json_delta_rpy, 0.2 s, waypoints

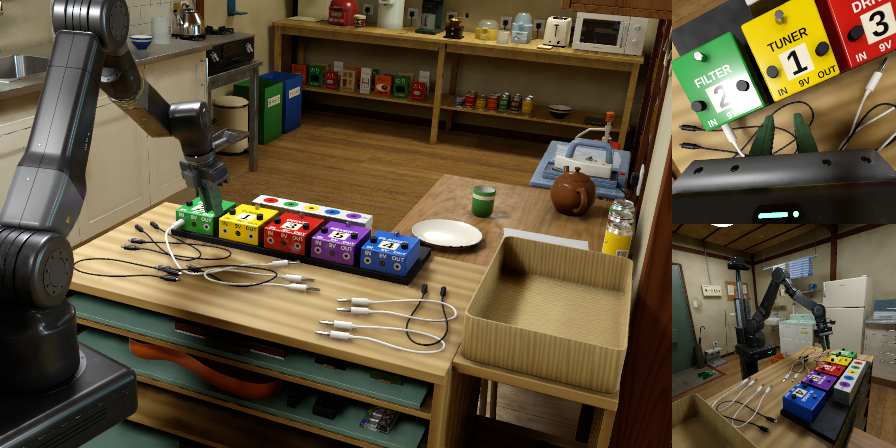R 643 156 103, 26 -2 -97, -10 -100 0, 25. Base. Camera -536 -970 720, 77 52 -37, 57 -82 5

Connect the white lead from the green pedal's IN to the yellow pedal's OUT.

{"arm": {"position": {"x": 10.5, "y": -60.9, "z": -0.1}, "rotation": {"roll": 0.0, "pitch": 0.1, "yaw": -10.1}, "grip": 0.25}, "base": {"forward": 0.1, "left": 0.0, "turn_left": 0.0}}
